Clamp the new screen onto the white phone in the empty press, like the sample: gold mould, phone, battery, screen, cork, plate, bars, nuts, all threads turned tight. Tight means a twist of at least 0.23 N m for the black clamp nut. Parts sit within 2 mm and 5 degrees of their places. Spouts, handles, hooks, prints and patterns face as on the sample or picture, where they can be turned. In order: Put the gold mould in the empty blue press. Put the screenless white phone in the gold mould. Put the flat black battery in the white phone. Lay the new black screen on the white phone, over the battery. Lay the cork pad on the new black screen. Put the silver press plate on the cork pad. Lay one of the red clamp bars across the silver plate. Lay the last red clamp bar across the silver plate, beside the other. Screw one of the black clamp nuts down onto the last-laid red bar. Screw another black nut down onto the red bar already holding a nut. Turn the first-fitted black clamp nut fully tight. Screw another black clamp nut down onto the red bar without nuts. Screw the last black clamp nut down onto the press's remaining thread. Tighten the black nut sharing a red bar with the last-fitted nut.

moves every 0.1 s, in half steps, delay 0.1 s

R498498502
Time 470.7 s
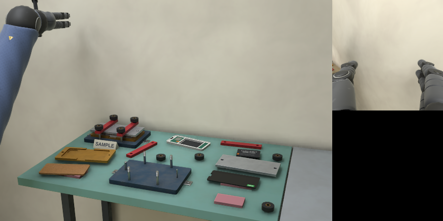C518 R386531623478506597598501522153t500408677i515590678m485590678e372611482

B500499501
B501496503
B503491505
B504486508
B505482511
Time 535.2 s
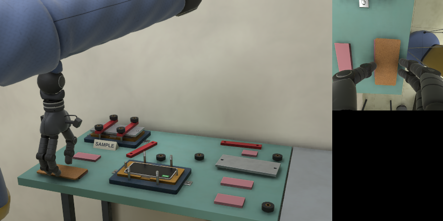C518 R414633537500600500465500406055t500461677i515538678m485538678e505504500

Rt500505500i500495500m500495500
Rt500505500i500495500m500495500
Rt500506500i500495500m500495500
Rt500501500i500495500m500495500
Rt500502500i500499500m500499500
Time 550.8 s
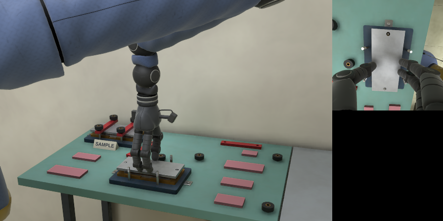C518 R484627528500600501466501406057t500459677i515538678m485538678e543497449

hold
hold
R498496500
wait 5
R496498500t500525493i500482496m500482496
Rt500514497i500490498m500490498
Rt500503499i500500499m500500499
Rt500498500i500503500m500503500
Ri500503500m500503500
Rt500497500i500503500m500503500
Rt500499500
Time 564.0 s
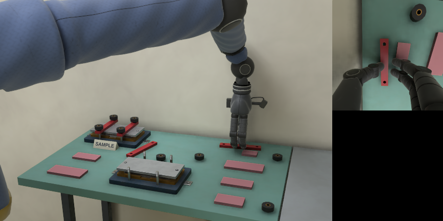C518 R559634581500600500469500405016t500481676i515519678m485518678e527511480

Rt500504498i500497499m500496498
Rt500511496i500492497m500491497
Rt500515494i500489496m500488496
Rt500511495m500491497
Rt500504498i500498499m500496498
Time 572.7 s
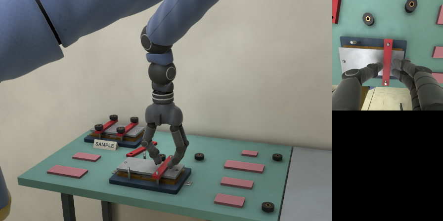C518 R495624525501600500594499466022t500477677i515521678m485521678e537475447

R481464544500506500500e479482528
R470470575500510500500
R458488602500514500500
R453504617500516500500
R452510621500518500500
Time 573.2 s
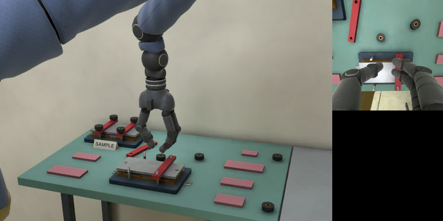C518 R488618543500600500591500458022t500477677i515521678m485521678e531473457

R452514619500518498500e445536600
R453516617502516498500e441536596
R456520608502514500500e444542586
R464526589502514500500
R475532564502512498500
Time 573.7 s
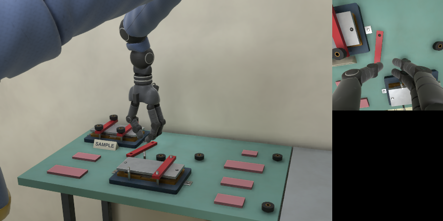C518 R477623573500600499583500445022t500477677i515521678m485521678e516482483

R486534539502508498500
R492530517
R495522506502502500500
R496514502502502500500
R498508500
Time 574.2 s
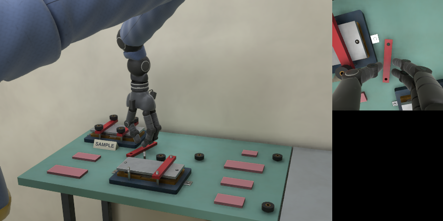C518 R474631581500600499580500440022t500477677i515521678m485521678e511490492

hold
hold
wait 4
R496504500t500506500i500495500m500495500
R496510500
R496512500t500506500i500495500m500495500
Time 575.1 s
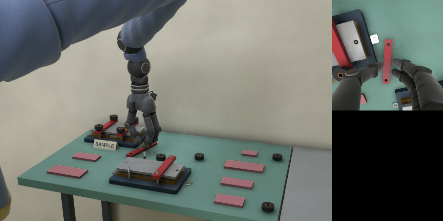C518 R474632581500600500580500440020t500478677i515520678m485521678e511492492

R498508500t500506500i500495500m500495500
Rt500506500i500495500m500495500
Rt500506500i500495500m500495500
Rt500506500i500495500m500494500
Ri500499500m500494500
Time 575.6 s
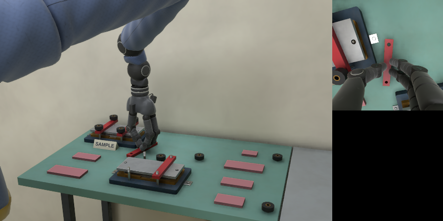C518 R474634581500600500580500440003t500487677i515513678m485513678e511493493

Rt500503498i500497498m500497498
Rt500508496i500493497m500494497
Rt500514493i500489496m500490495
Rt500515493i500489496m500489495
Ri500489495
hold
R496498500
R496488498
R497474492
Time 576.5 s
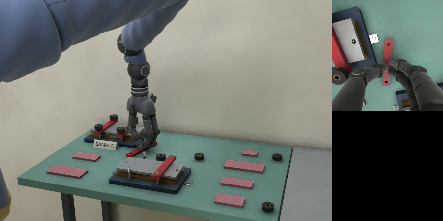C518 R474634581500600500580500440000t500490677i515512678m485512679e511493493

R497456472500496500500
R498444445500490500500
R498444411500484500500
R498452389500480500500
R497462381498480500500e540450426
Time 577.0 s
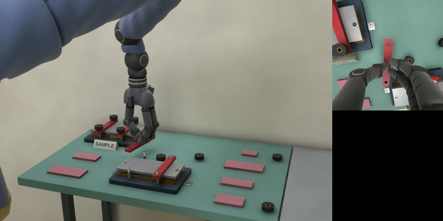C518 R474623566500600501585500447000t500490677i515512678m485512679e517483483

R497468385498480500500e536456430
R497476401498482500500e531468439
R497484419498486500500e526480451
R497494437498488500500e520490462
R497498451498492500500e515496473
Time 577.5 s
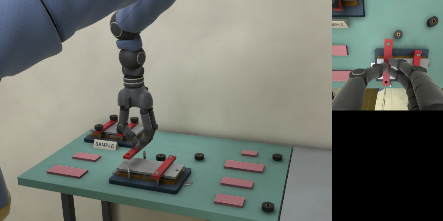C518 R474616542501600501592500461000t500490677i515512678m485512679e526472465

R498504468498494500500
R498506478498496500500
R498510486
R497508494
R496504498
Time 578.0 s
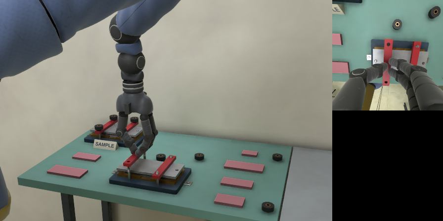C518 R474619533501600501594499465000t500490677i515512678m485512679e529472461

R498502500
R498500500
hold
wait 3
R496496500500498500500
hold
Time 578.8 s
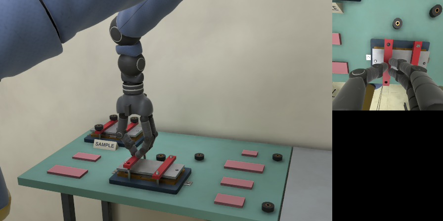C518 R474619533501600500594499465000t500490677i515512678m485512679e529473461

R498498500500500500500
hold
hold
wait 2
R496498500500500502500
R496500500
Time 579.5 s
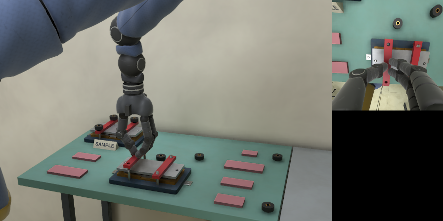C518 R474619533501600500594499466000t500490677i515512678m485512679e529473461

R498502500
R498504500
R498504500
R496506500
R496508502
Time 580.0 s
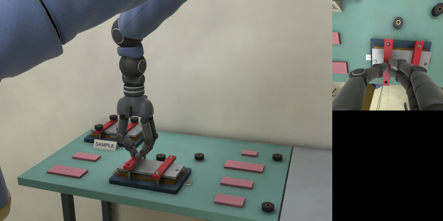C518 R474621533500600500594500466000t500490677i515512678m485512679e530474461

R498508502
R498508500
R498508500
R496506500
R496502500
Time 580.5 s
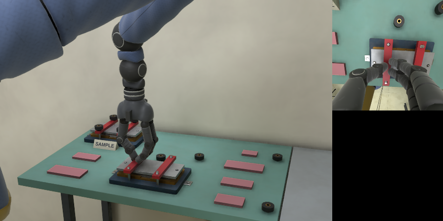C518 R474624533500600500594500466000t500490677i515512678m485512679e530476462

R498500500
R498500500
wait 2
Rt500511494i500492496m500492496
Rt500497498i500504499m500504499
Rt500481500i500518500m500517500
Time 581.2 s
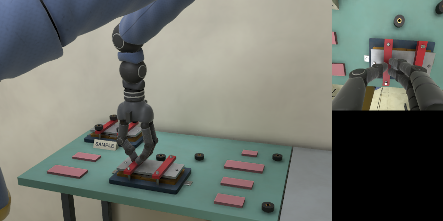C518 R474624533500600500594500466000t500490677i515512678m485512678e530477462

Rt500480500i500522500m500522500
Rt500479501i500518501
hold
Ri500503500
hold
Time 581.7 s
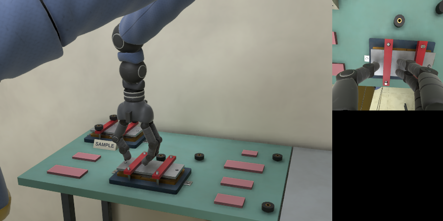C518 R474624533500600500594500466046t500466677i515534678m485533678e530477462

hold
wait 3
R498490502
R500480504
R508470519500494498500
R523466543500484498500e487478505
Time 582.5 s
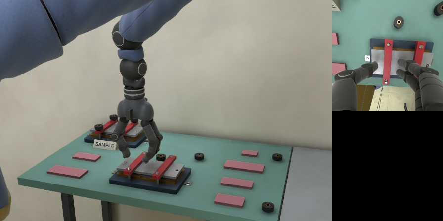C518 R474622533500600500594500466048t500464677i515534678m485534678e530476462

R537474566500474500500e480484518
R549496586500466500500e478500532
R552516590500464500500e477516544
R545530580500466500500
R534536558502472498500
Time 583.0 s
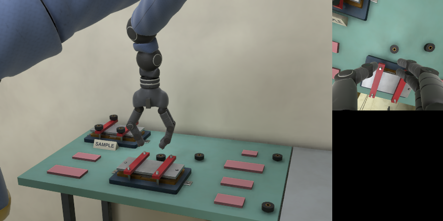C518 R484620551500600500599500489048t500464677i515534678m485534678e524473468

R520536536502480498500
R510532517502486498500
R501524506502490498500
R498516502500494498500
R498508500
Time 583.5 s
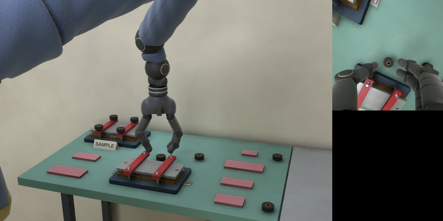C518 R490629560500600500600500508048t500464677i515534678m485534678e522479475

R498504500500498500500
R498500500
hold
hold
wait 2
R498504500t500505500i500495500m500495500
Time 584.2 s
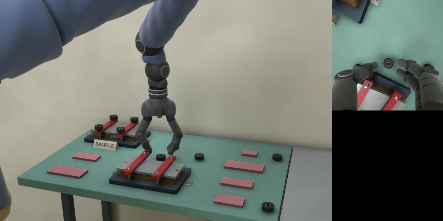C518 R490630560500600500600500509048t500464677i515534678m485534678e522480476

R498512500
R496518502t500505500i500495500m500495500
R496518502t500505500i500495500m500495500
R496514500t500505500i500495500m500495500
R498508500t500505500i500495500m500495500
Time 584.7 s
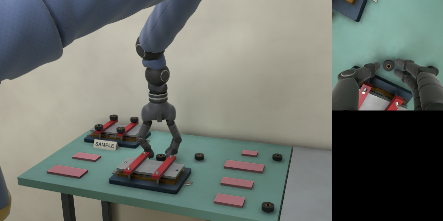C518 R490634560500600500600500509035t500471677i515528678m485528678e522483477

Rt500505500i500495500m500495500
Rt500505500i500495500m500495500
Rt500505500i500495500m500495500
Rt500500499i500501500m500499500
Rt500505498i500497499m500498499
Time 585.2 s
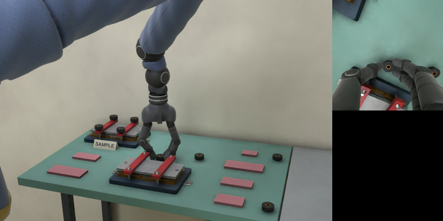C518 R490635560500600500600500509023t500476677i515522678m485522678e522484477

Rt500509497i500494498m500494498
Rt500511496i500492497m500493497
Rt500507498i500493498m500494498
Rt500507498m500494498
hold
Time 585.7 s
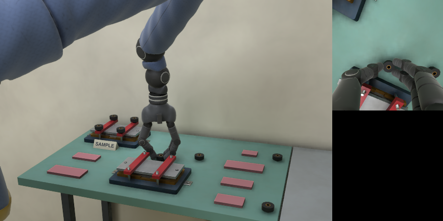C518 R490635560500600500600500509021t500478676i515522678m485521678e522484477

hold
R496486500500496500500
R496470500500492500500
R498444500500486500500
R495426493500478500500
R481420470500472500500t500508497i500493498m500494498
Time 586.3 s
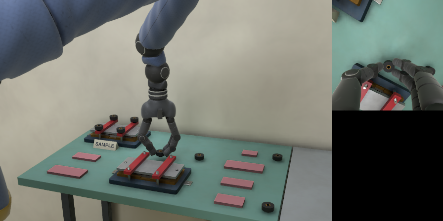C518 R490630560500600500599500515022t500478676i515522678m485521678e521479476

R464432440500468500500e496432459
R455456418500466500500t500509497m500493498
R448478406498466500500t500510497i500492498m500492498
R444494403498468500500t500511496i500491497
R446498407498470500500
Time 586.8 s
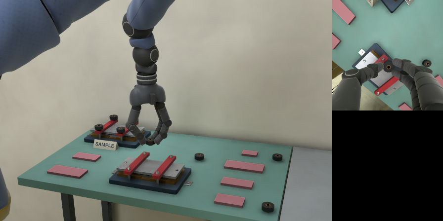C518 R482616546500600501592499540021t500478676i515522678m485521678e521463465

R453502418498472502500m500491497
R461504431498476502500e506490481
R470508446498482502500
R474510459498486500500
R481512474500490500500
